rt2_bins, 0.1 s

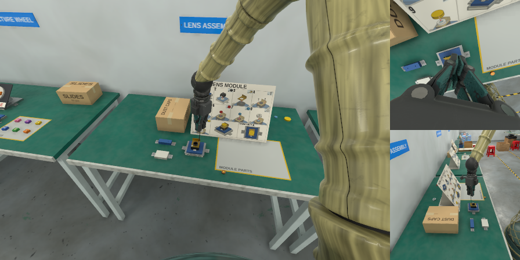R 744 -205 141, 0 1 -100, -85 -53 0, 2. Base. Camera 132 -22 667, 73 -19 -65, -25 -97 0

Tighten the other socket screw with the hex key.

0 126 128 128 127 128 84 255 128 128 128
